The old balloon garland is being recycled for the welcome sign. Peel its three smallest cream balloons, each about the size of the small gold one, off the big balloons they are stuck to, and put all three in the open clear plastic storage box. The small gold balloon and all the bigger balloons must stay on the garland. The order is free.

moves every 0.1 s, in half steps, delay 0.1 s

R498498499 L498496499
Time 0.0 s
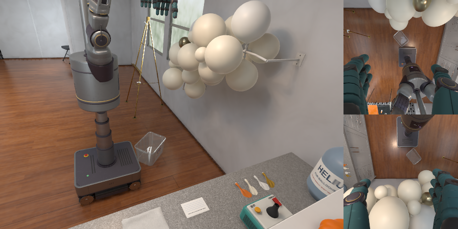C531 R492513628500600500459500591201t500381732i537616735m500616735r463616735e415440548 L451504713499600500542500409202t500620732i537383734m500383734r463383734e342439700

L498498499
R498502499e505508503 L498504499e506506500
R496510499e505514503 L496512499e504514501
R495518497e505522503 L495518497e504522501
R498524499e505528503 L498524499e504528501
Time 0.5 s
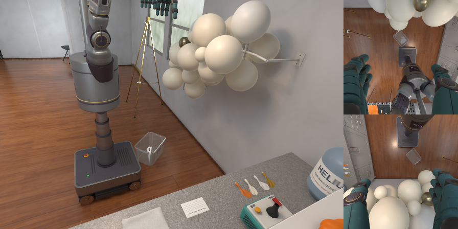C531 R492514628500600500459500591201t500381732i537616735m500616735r463616735e415441548 L451506713499600500542500409202t500620732i537383734m500383734r463383734e342440700

R498530499e505536503 L498530499e506536500
R498536499e505542503 L498536499e506542500
R498542499e503544503 L498542499e506544500
R498548499e503544503 L498546499e504544501
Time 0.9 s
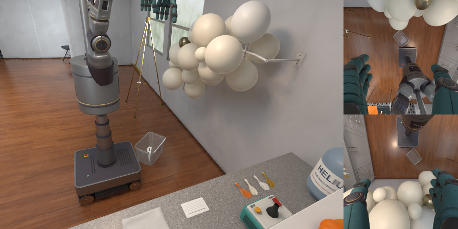C531 R492521628500600500459500591201t500381732i537616735m500616735r463616735e415448548 L451513713499600500542500409202t500620732i537383734m500383734r463383734e342447700

R496550499e504544501 L497550497e502544501
R495546497e504544501 L495546497e502542501
R497540497e502542501 L496540499e504542499
R498536499e503542503 L496536499e506542500
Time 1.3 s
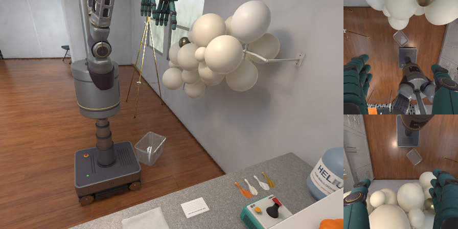C531 R492532628500600500459500591201t500381732i537616735m500616735r463616735e415457548 L451524713499600500542500409202t500620732i537383734m500383734r463383734e342456700

R498538499e505544503 L497538497e506542500
R498540499e505544503 L498540499e506542500
R498542499e505544503 L498542499e506542500
R496538499e505544503 L498538500e506542500
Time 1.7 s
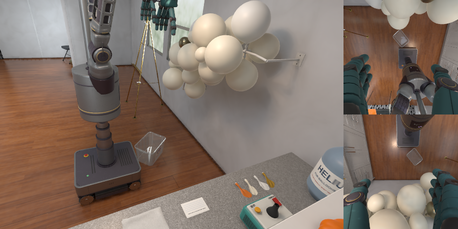C531 R492541628500600500459500591201t500381732i537616735m500616735r463616735e415466548 L451532713499600500542500409202t500620732i537383734m500383734r463383734e342465700

R496540499e505544503 L498540499e504542501
R498538499e505542503 L497538497e504542501
R497538497e505542503 L496538499e504542501
R498536499e505542503 L496536499e504542501
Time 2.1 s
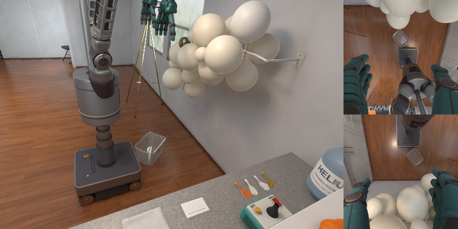C531 R492550628500600500459500591201t500381732i537616735m500616735r463616735e415475548 L451541713499600500542500409202t500620732i537383734m500383734r463383734e342474700

R498538499e505542503 L498536499e506542500
R498538499e505542503 L498536499e506542500
R498538499e505542503 L498538499e506542500
R498536499e503542503 L498538499e504542501
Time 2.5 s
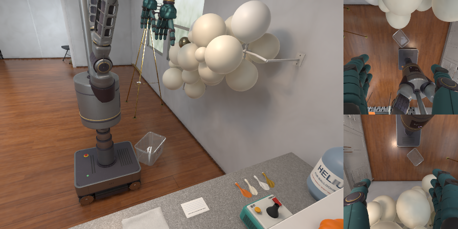C531 R492560628500600500459500591201t500381732i537616735m500616735r463616735e415486548 L451551713499600500542500409202t500620732i537383734m500383734r463383734e342485700

R498540499e503542503 L497542497e504542501
R496540499e504542501 L498540499e504542501
R496540499e504542501 L498540499e504542501
R498538499e505542503 L498536499e504542501
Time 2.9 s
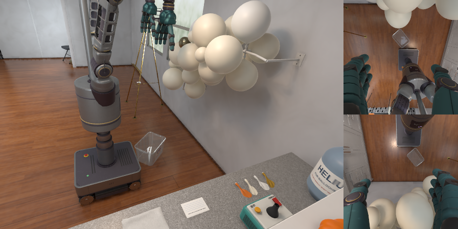C531 R492567628500600500459500591201t500381732i537616735m500616735r463616735e415492548 L451559713499600500542500409202t500620732i537383734m500383734r463383734e342492700

R498538499e505542503 L498538499e504542499
R498536499e505542503 L496536499e504542499
R498538499e503542503 L497540497e504542501
R498538499e503542503 L498538499e504542501
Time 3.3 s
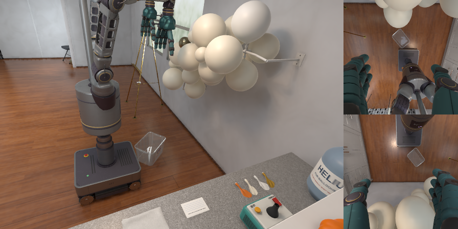C531 R492577628500600500459500591201t500381732i537616735m500616735r463616735e415503548 L451568713499600500542500409202t500620732i537383734m500383734r463383734e342503700

R498538499e505542503 L498536499e506542500
R498538499e504542501 L498536499e504542501
R497540497e504542501 L498540499e504542501
R498540499e502542501 L498540499e504542501
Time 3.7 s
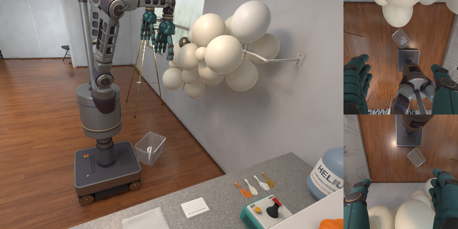C531 R492585628500600500459500591201t500381732i537616735m500616735r463616735e415510548 L451576713499600500542500409202t500620732i537383734m500383734r463383734e342509700

R498538499e503542503 L498538499e504542501
R498536499e505542503 L498538499e504542501
R498538499e505542503 L498538499e504542499
R498538499e505542503 L498538499e504542499
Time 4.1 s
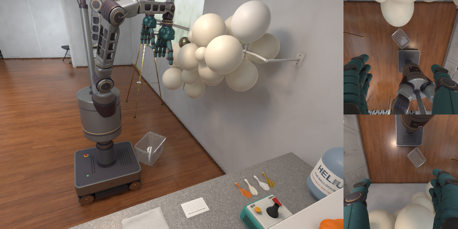C531 R492593628500600500459500591201t500381732i537616735m500616735r463616735e415519548 L451585713499600500542500409202t500620732i537383734m500383734r463383734e342518700

R498538499e505542503 L498538499e504542501
R498536499e505542503 L496538501e504542501
R498538499e503542503 L496538499e504542501
R498538499e503542503 L497536497e504542501
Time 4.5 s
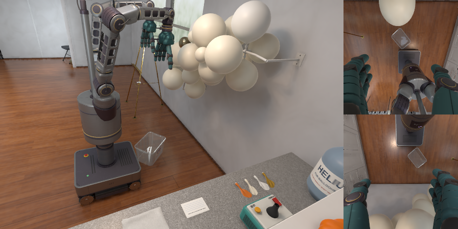C531 R492602627500600500459500591201t500381732i537616735m500616735r463616735e415527548 L451594713499600500542500409202t500620732i537383734m500383734r463383734e342527700

R498536499e505542503 L498534499e506542500
R498530499e505542503 L498530499e508542500
R498522499e505538503 L498524499e508536500
R498514499e505526503 L500516498e506526500
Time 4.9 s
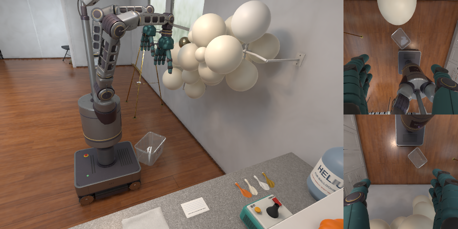C531 R492610627500600500459500591201t500381732i537616735m500616735r463616735e415536548 L450602713499600500542500409202t500620732i537383734m500383734r463383734e342536700

R498508499e505514503 L498508499e506512500
hold
hold
hold
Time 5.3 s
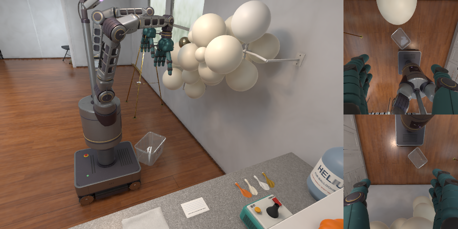C531 R492613627500600500459500591201t500381732i537616735m500616735r463616735e415540548 L450604713499600500542500409202t500620732i537383734m500383734r463383734e342539700

hold
R503498487500504500500 L507492494501502496500t500497500i500503500m500503500r500503500
R507496471500506500500 L517484485504504491500t500491500i500509500m500509500r500509500
R516492450500512500500 L529470476507508486500t500488500i500512500m500512500r500512500
R524490432500516500500 L541462467510510481500t500490500i500511500m500511500r500511500
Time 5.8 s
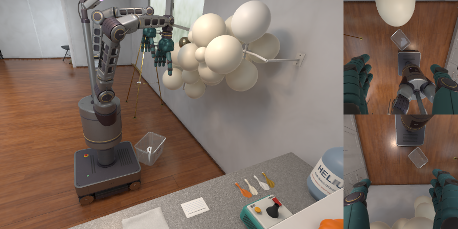C531 R493612625500600500461500592201t500381732i537616735m500616735r463616735e415540548 L452603712502600500540499409200t500616732i537387735m500387735r463387735e342539700

R529490412500520500500 L552454460512512474500t500492500i500511500m500511500r500511500
R530490399500524500500 L559450456515514469500t500494500i500511500m500511500r500511500
R528488394500526500500 L558446454516516465500t500494500i500511500m500511500r500511500
R524486393500526498500 L557448456516514465500t500493500i500511500m500511500r500511500
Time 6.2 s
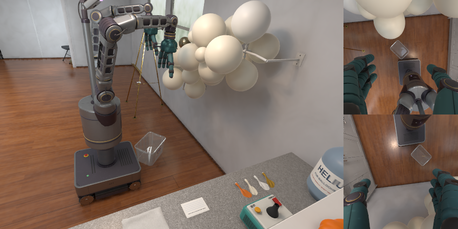C531 R499611608500600501474499597201t500381732i537616735m500616735r463616735e411540543 L464594705519598508532501405173t500604733i537403735m500403735r463403735e340538698

R518488394498526499500 L555448459516514465500t500492500i500511500m500511500r500511500
R514488393496526499500 L555450459516512465500t500491499i500511500m500511500r500511500
R509488392496524499500 L552452460518512464500t500491499i500504500m500504500r500504500
R505486391496524499500 L552454462518512464500t500491499i500505500m500505500r500505500
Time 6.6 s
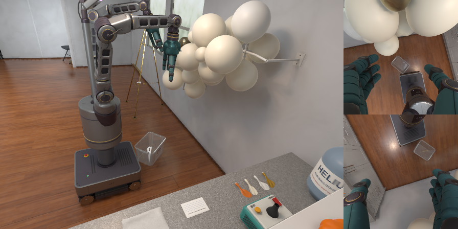C531 R504609586500600502493498600201t500381732i537616735m500616735r463616735e405540538 L477584696541590516524507403150t500595733i537417735m500417735r463417735e336538697

R499486391496526499500 L548452463518512466500t500491500i500504500m500504500r500504500
R493488392496526499500 L548452463520512466500t500497500i500500499m500500499r500500499
R487488394498526500500 L548454463520512466500t500494501i500504500m500504500r500504500
R483486395498526500500 L546454463520512466500t500499500i500501500m500501500r500501500
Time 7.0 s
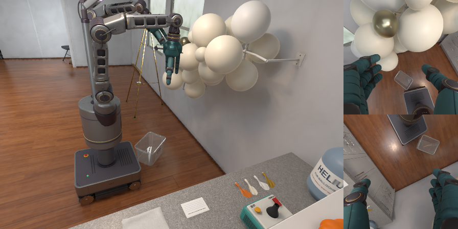C531 R504607563500600501512499599201t500381732i537616735m500616735r463616735e398540534 L490574689561575524518516403136t500586732i537421735m500421735r463421735e333538696

R479486394496524499500 L547454465521512468500t500495500
R473488395496524499500 L545454466523510469500t500492500i500504500m500504500r500504500
R467488397496526501500 L545456466525510469500t500484500i500509500m500509500r500509500
R463486398496526501500 L545456468525510469500t500499500i500501500m500501500r500501500
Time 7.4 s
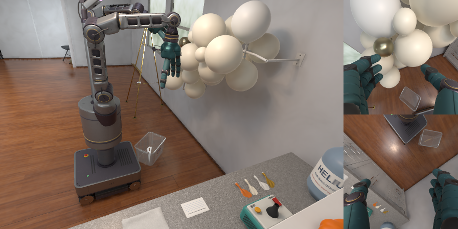C531 R500605540500600502530498595201t500381732i537616735m500616735r463616735e392540531 L501564681577557529515528405130t500581732i537423735m500423735r463423735e332538695

R458486401496524501500 L546458470525510471500i500497500m500497500r500497500
R454486402496524501500 L546458470525508471500
R449486406496526501500 L541462473524506473500i500497500m500497500r500497500
R445488409496526501500 L536470478521506478500
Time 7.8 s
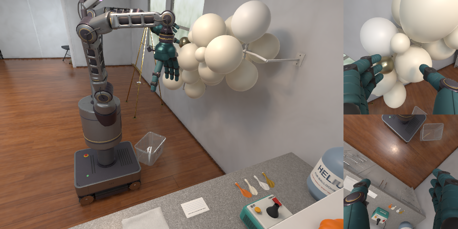C531 R493603518500600502547498588201t500381732i537616735m500616735r463616735e385540530 L512555675588534533517543411127t500579732i537424735m500424735r463424735e336537694

R448488420496522501500 L526478487514506484500
R454488433496518501500 L515484494510504489500
R465490453496512501500
R477492469496508501500
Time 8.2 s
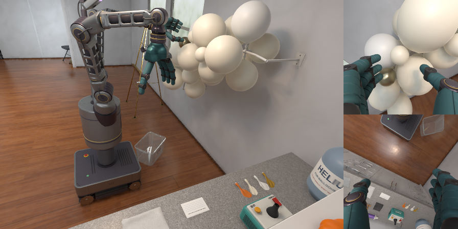C531 R483601501501600502561498579201t500381732i537616735m500616735r463616735e378540529 L519550671592521534519551416129t500580732i537423735m500423735r463423735e340537693

R488496487497504503500 L497496503501500498500
hold
hold
hold
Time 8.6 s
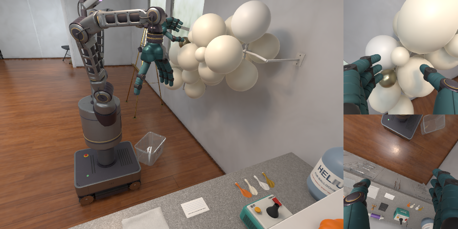C531 R480601496500600501564499576201t500381732i537616735m500616735r463616735e377540530 L519550671592519534520552417129t500580732i537423735m500423735r463423735e340537693

hold
hold
R497494503 L495496503
R495492503 L493494504
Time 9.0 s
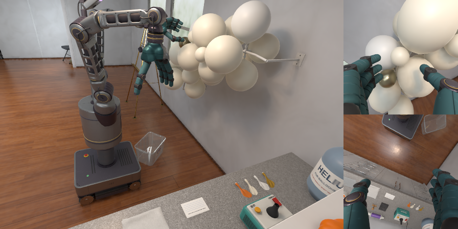C531 R480601496500600500564500577201t500381732i537616735m500616735r463616735e378540530 L519550671592519534520552417129t500580732i537423735m500423735r463423735e340537693

L491494504
hold
R497496503
hold
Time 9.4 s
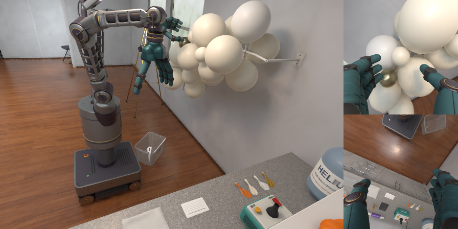C531 R479600497500600500564500577201t500381732i537616735m500616735r463616735e377540530 L518549671592519534520552417129t500580732i537423735m500423735r463423735e340537694

hold
L501498504
L510498508
L524502514
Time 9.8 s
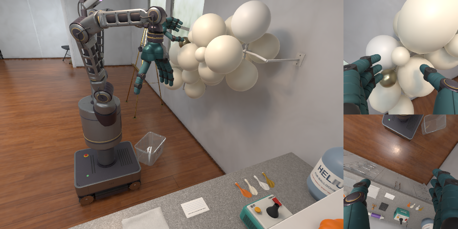C531 R479600497500600500564500577201t500381732i537616735m500616735r463616735e377540530 L519549671592519534520552417129t500580732i537423735m500423735r463423735e340537694

L536506518498502500500
L545508522
L550508524
L552508524
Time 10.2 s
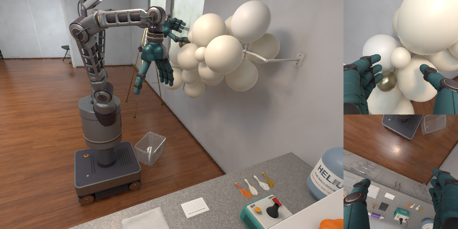C531 R480600497500600500564500577201t500381732i537616735m500616735r463616735e377540530 L527551675592520533519551416129t500580732i537423735m500423735r463423735e346537693

L549508522
L544506518
L537504515
L531502515
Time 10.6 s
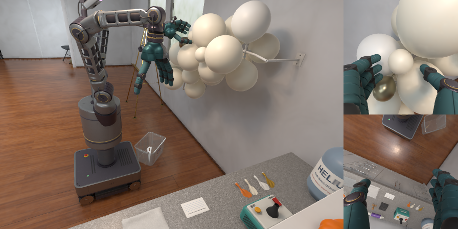C531 R480600497500600500564500577201t500381732i537616735m500616735r463616735e377540530 L539554679592521533519551416129t500580732i537423735m500423735r463423735e356538692

L528502513t500497500i500501500m500501500r500501500
L523502511t500494500i500505500m500505500r500505500
L518502508
L512498507t500497500i500505500m500505500r500505500
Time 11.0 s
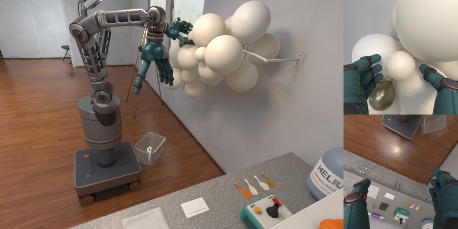C531 R479600497500600500564500577201t500381732i537616735m500616735r463616735e377540530 L545555682592520533519551416125t500578732i537424735m500424735r463424735e361538692

L506496507i500505500m500505500r500505500
Lt500499500i500505500m500505500r500505500
Lt500498500i500505500m500505500r500505500
L496498501t500496500i500505500m500505500r500505500
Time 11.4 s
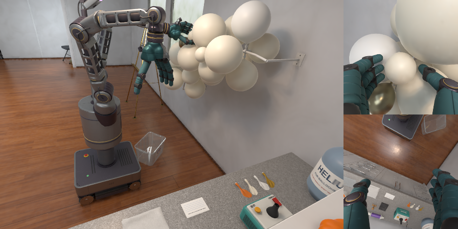C531 R479600497500600500564500577201t500381732i537616735m500616735r463616735e377540530 L548555682592520533519551416116t500575732i537431735m500431735r463431735e362539692

Lt500496500i500505500m500505500r500505500
Lt500496500i500505500m500505500r500505500
L496496501t500496500i500505500m500501500r500505500
Lt500496500i500505500m500499500r500505500
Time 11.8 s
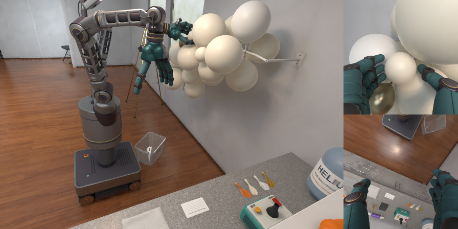C531 R480600497500600500564500577201t500381732i537616735m500616735r463616735e377540530 L548556683592520533519551416108t500571732i537436735m500435735r463436735e363539692

Lt500495500i500505500m500499500r500505500
L494496501t500495500i500505500r500505500
Lt500495500i500505500r500505500
L494494501t500500499i500505500r500505500
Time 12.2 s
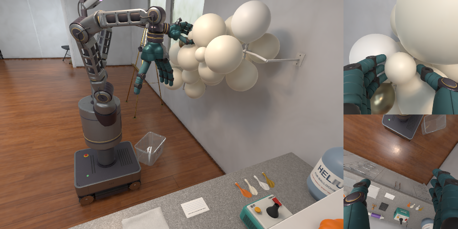C531 R480600497500600500564500577201t500381732i537616735m500616735r463616735e377540530 L548556682592520533519551416105t500567732i537442735m500434735r463442735e363539692

Li500505500r500505500
Lt500501500i500505500r500505500
L494494501i500499500r500505500
Li500499500r500505500
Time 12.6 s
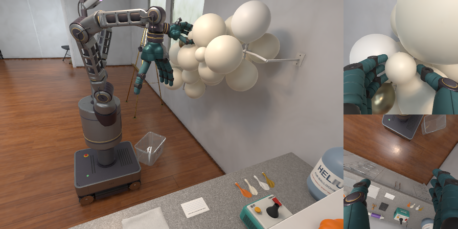C531 R479600497500600500564500577201t500381732i537616735m500616735r463616735e377540530 L548555682592520533519551416106t500568732i537446735m500434735r463448735e362538692

Li500501500r500501500
Lt500496500i500503500m500502500
Lt500495500
Lr500501500
Li500503500m500502500r500503500
hold
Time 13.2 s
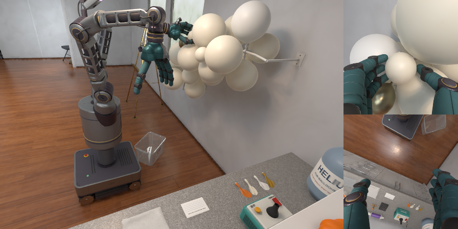C531 R479600497500600500564500577201t500381732i537616735m500616735r463616735e377540530 L547555682592520533519551416103t500567732i537447735m500436735r463449735e362538692

Lr500503499
Li500503499
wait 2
Lt500495500
L494496500i500503500m500502500r500503500
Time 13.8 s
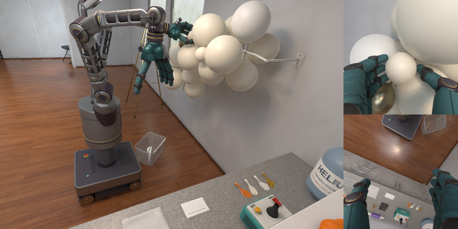C531 R479600497500600500564500577201t500381732i537616735m500616735r463616735e377540530 L547555682592520533519551416102t500567732i537447734m500436735r463449734e362538692

L489494499t500494500
L487494497t500494499i500504500
L481492497r500504499
L472490495
